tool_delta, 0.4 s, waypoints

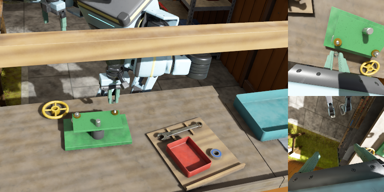R -335 725 1349, 0 100 0, 78 0 -63, 110. L -43 859 1017, -1 100 0, -96 -1 -28, 16. Base. Camera 1848, 6 63 77, 100 -10 0

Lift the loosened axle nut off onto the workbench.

R500500499 L459502533500500607484 B500500500
